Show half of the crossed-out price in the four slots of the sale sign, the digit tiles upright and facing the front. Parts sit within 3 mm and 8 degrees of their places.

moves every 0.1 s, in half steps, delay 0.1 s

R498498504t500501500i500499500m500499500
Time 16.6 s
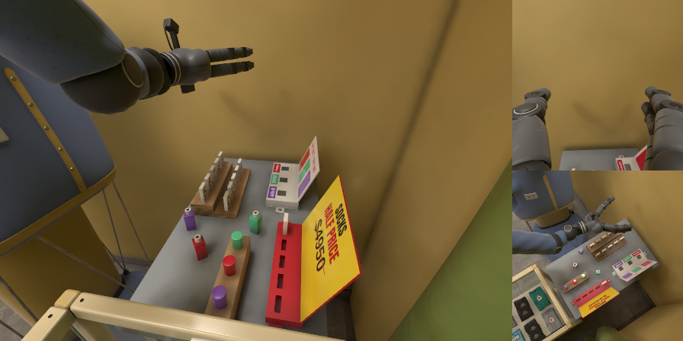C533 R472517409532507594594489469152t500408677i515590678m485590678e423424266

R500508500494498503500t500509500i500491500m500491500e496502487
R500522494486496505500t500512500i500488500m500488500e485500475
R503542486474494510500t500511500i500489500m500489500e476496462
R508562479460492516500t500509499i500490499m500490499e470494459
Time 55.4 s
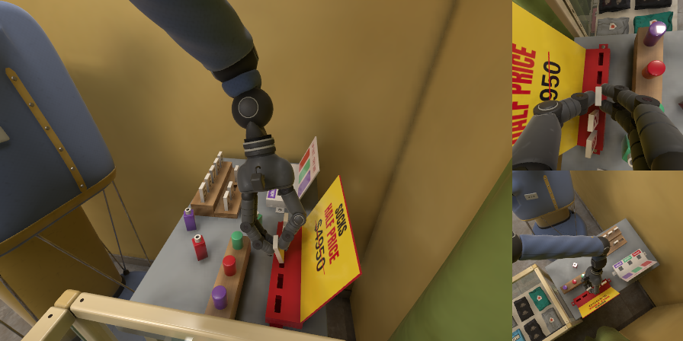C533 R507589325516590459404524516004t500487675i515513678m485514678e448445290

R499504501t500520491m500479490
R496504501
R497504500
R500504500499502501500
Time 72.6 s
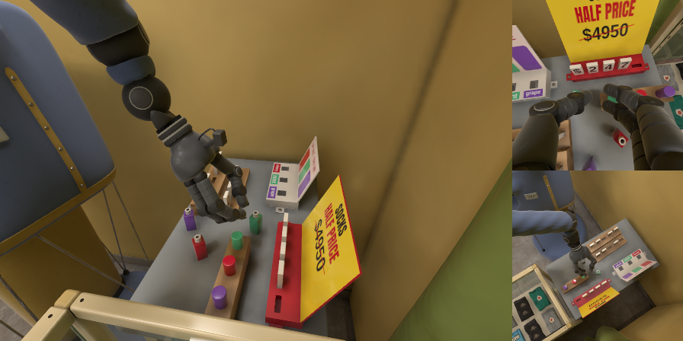C533 R485577341556583493476508403016t500480677i515519678m485518678e426422276

R469498534501438499500e481544373
R469498534501438501500e478552370
R469496534501438501500e477560369
R472496534503438500500e478566376
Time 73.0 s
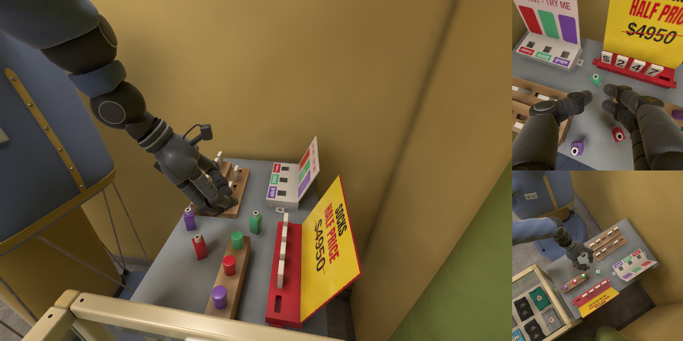C533 R479577348554583516517508402016t500480677i515519678m485518678e423429258

R472498534503438500500e479568389
R473498536504438502500e481566406
R473498536503438503500
R473498536501438501500
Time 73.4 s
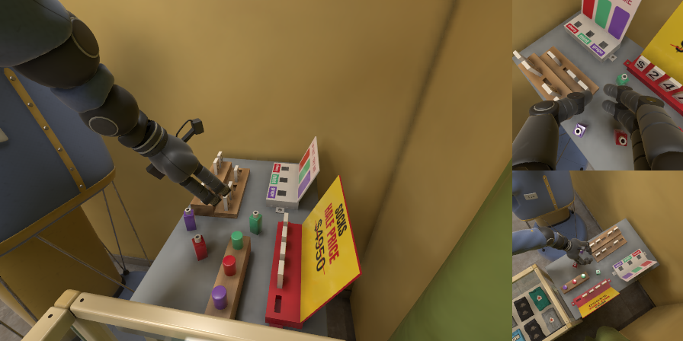C533 R472576357539582542564509423016t500480677i515519678m485518678e418442234

R472498537501438501500e500544459
R473498536503438500500e505534476
R475500534503442500500
R476504533501446501500
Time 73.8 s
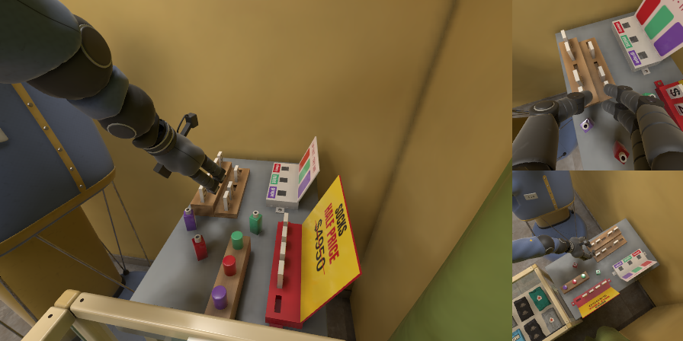C533 R466576364520582554589508455016t500480677i515519678m485518678e419447230

R479508530500450503500
R485512522501464501500
R488516517501478501500e518514511
R494512508500490500500
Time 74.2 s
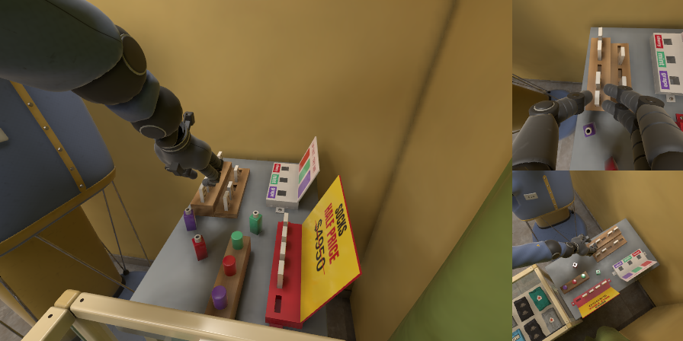C533 R461578370499582558599509488016t500480677i515519678m485518678e424451233

R497504503500496500500
R499498501
hold
R500500503
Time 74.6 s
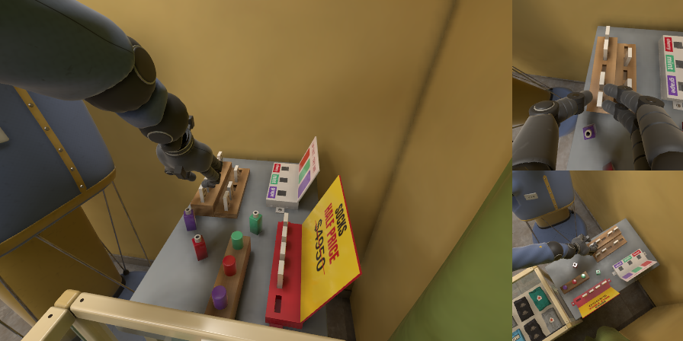C533 R460579371496581558599509493016t500480677i515519678m485518678e425452234

R500512503e505492512
R500526503e510478532
R500534506e514470544
R498536504e515468552
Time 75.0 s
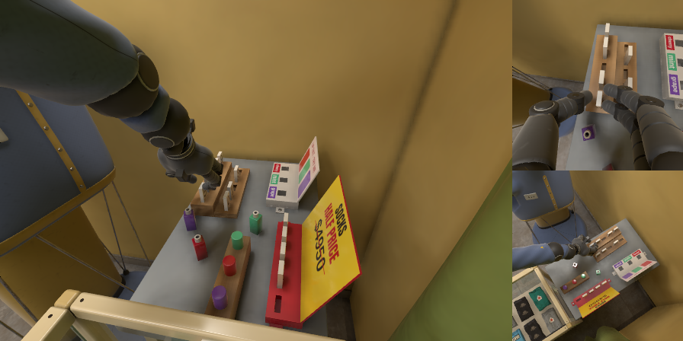C533 R460582371496581558599509493016t500480677i515519678m485518678e427449238

R500530503e512472546
R499520501e509482536
R499510501e505490520
R499502501
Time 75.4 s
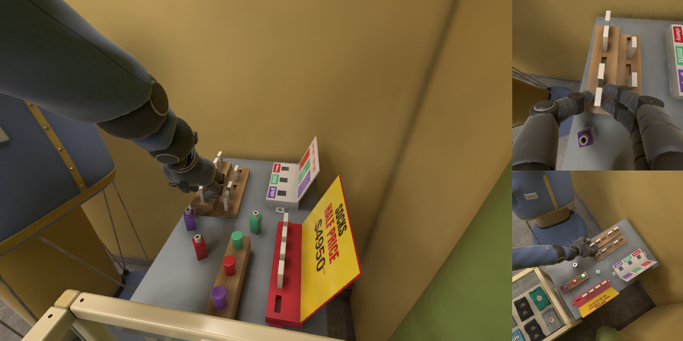C533 R460589371496581558599509493016t500480677i515519678m485518678e429442249

hold
hold
Rt500504500i500496500m500497500
Rt500505500i500494500m500495500
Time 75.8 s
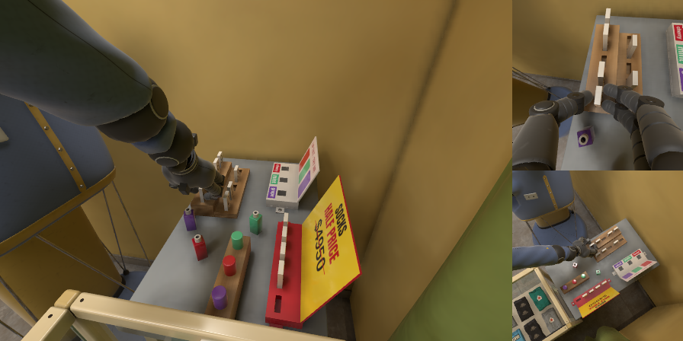C533 R460590371496581558599509493016t500480677i515519678m485518678e430442249

Rt500505500m500495500
Rt500505500i500494500m500495500
Rt500504499i500497499m500497499
Rt500513494i500490495m500490496
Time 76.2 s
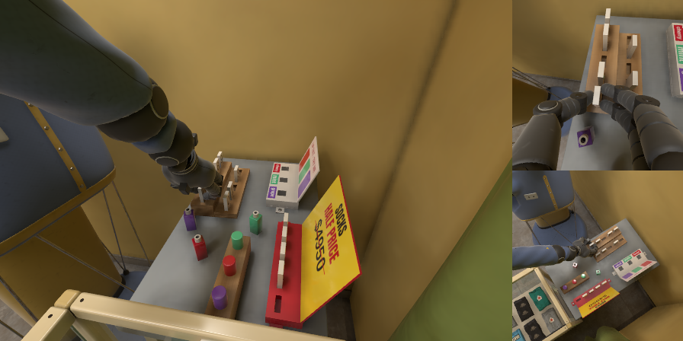C533 R460589371496581558599509493007t500484677i515514679m485515679e430442249

Rt500522488i500483491m500483492
Rt500525486i500480490m500480490
R497496503t500524487i500479491m500480491
R497480503
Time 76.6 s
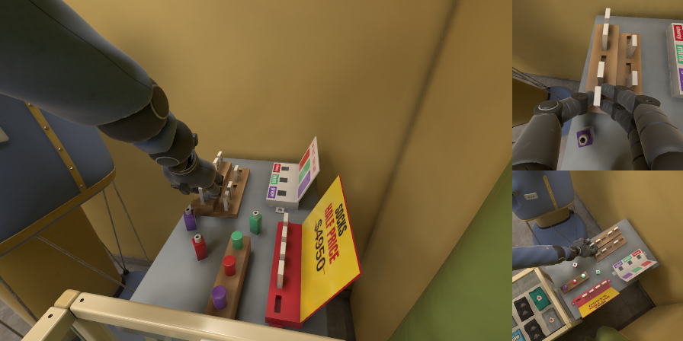C533 R461590371497581558599509493004t500487676i515513678m485514678e430442249

R499462501499500501500t500523488
R500444500497504503500
R504434496496510507500e459456497
R510438485490522512500
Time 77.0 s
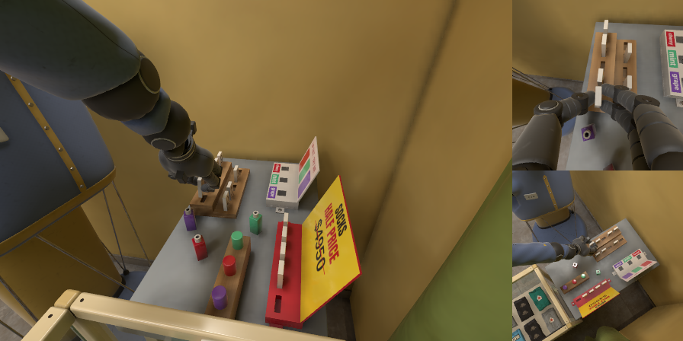C533 R461581370497582557599510491003t500487675i515513678m485514678e425438249

R518448475485534519500
R524466470481544523500
R527484464479550525500
R525494463479552522500e497500497
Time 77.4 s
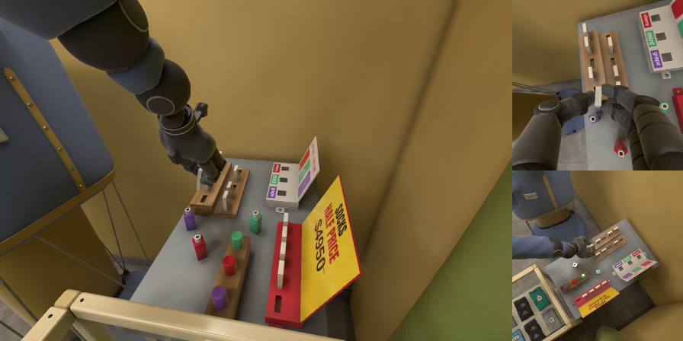C533 R466571363499589547587524457003t500487675i515513678m485514678e416426251

R527498461478554520500e502506496
R527498459477556519500e501494513
R527498461478558518500e502482528
R527498464478560515500
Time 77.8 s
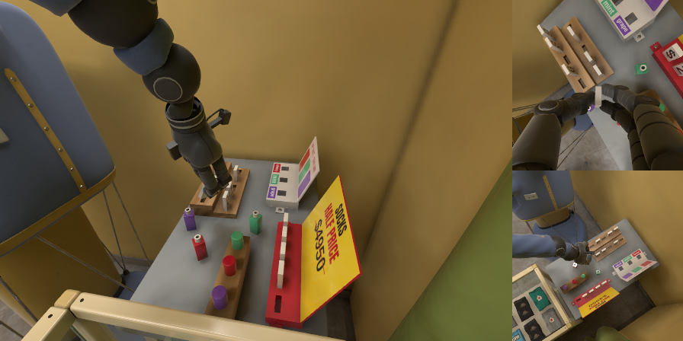C533 R472571353502595532557526422003t500487675i515513678m485514678e416425253

R525502463478558512500
R526502460478560509500
R526500460480560508500e506486536
R527498461480560505500
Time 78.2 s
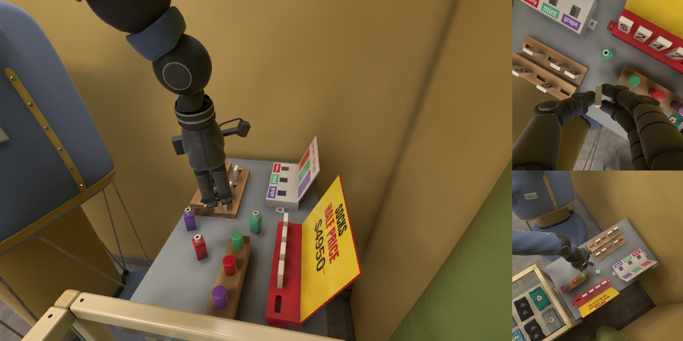C533 R477572344504598519520517404003t500487675i515513678m485514678e416423257

R527500464480560502500
R525500463480562499500
R527500461482560498500e514494539
R527500461482560495500e516496537
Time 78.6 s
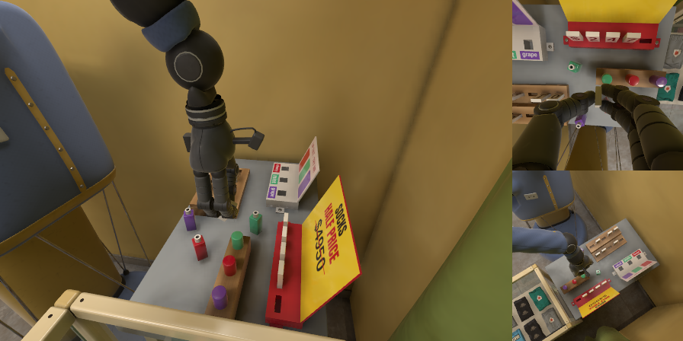C533 R483572335507600503474504403003t500487675i515513678m485514678e418421264

R525502463483562494500e518500537
R525502463483560491500
R526500460483560488500
R527500461484560485500
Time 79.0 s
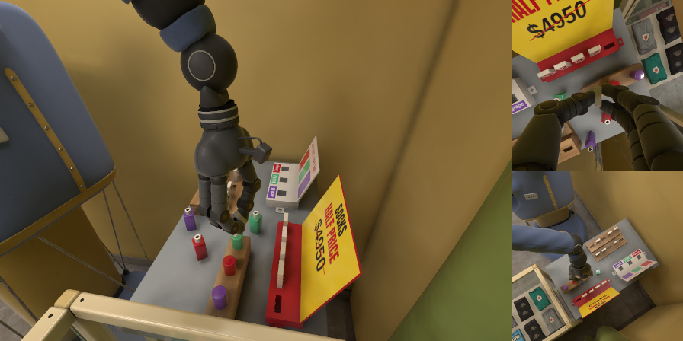C533 R489573325510599487434496425003t500487675i515513678m485514678e421420272

R527500461482560484500e525508542
R525502463484558482500
R527500461485558478500t500522489i500479490m500479490e537534507
R527502461485556475500e541542500
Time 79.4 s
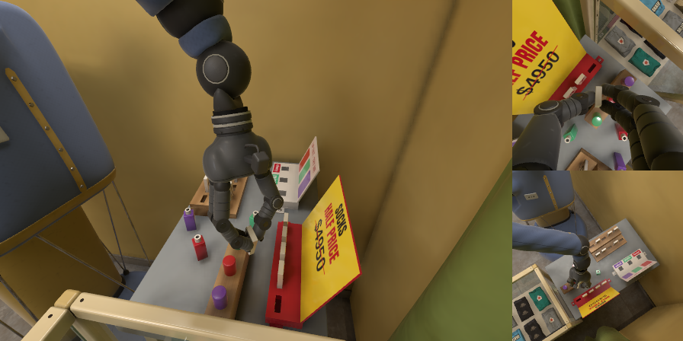C533 R495573316512595471407500462003t500487675i515513678m485514678e425421279

R527508461485554475500e536532518
R522518468487550477500e537528531
R518528472487544477500
R515542478489534480500
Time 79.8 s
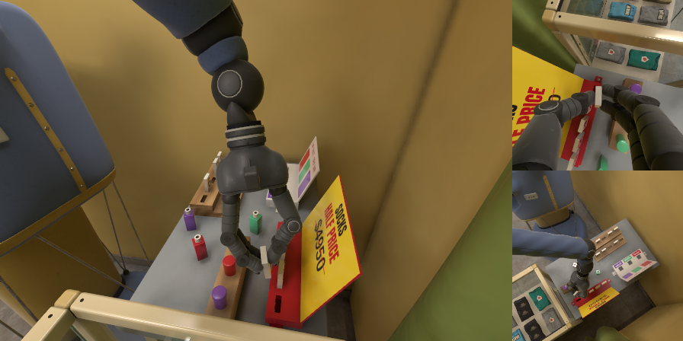C533 R501576307514589457401515501003t500487675i515513678m485514678e433428281

R510554485495522486500
R506550492497512491500
R500538497497504497500
R497520503
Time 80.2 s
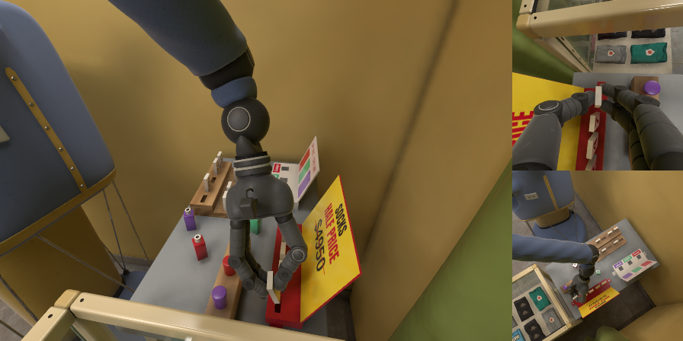C533 R503588303514586452404524515003t500487675i515513678m485514678e442438284

hold
hold
hold
hold
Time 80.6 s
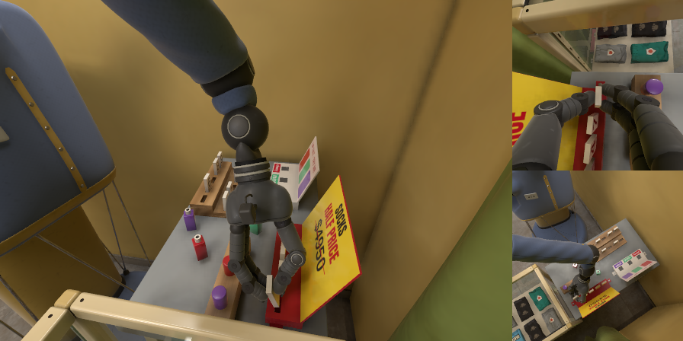C533 R503589303515586451404524514003t500487675i515513678m485514678e442439284

R501502501500502500500
R504506502500504500500
R501508501500504500500e507510504
R499506501
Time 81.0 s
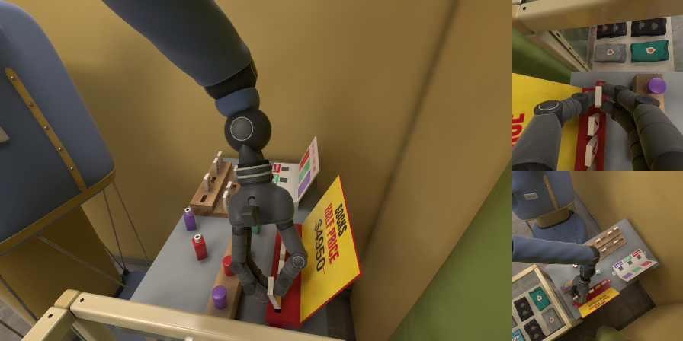C533 R504590303514586451404524516003t500487675i515513678m485514678e443440284

R497502503
R496502501
R499504501499500501500
R501504501498500504500
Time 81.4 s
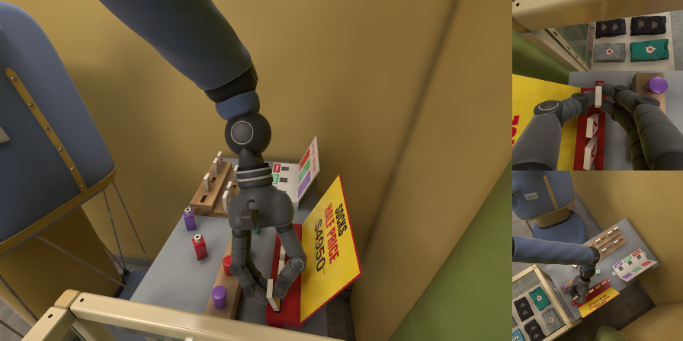C533 R503591303513586451404524517003t500487675i515513678m485514678e444440285

R506504503495502510500
R507506504492504515500
R510506507491504517500
R510506507491504517500t500521490i500478490
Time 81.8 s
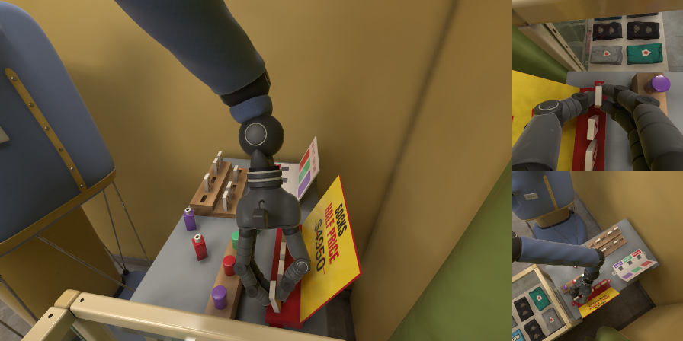C533 R505593303504585447403515518003t500487675i515513678m485514678e448445292

R507506507491504517500
R505506506492504515500
R505506506495502510500
R503502503497500506500
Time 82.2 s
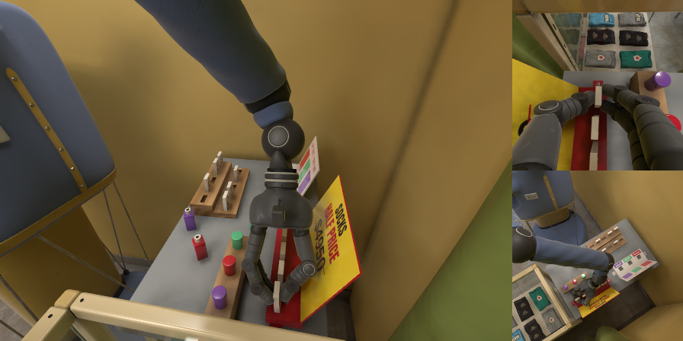C533 R507595304493582443402506520003t500487676i515513678m485514678e452450300

hold
R497498503
hold
hold
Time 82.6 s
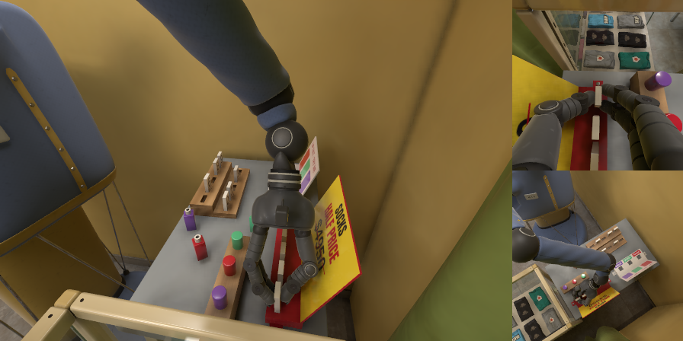C533 R507595304492582443402505520003t500487676i515513678m485514678e453450301

R500498503t500512495i500488495m500488495
Rt500501500i500499500m500499500
Rt500499500i500501500m500501500
Rt500498500i500503500m500502500
Rt500497499i500503499m500503499
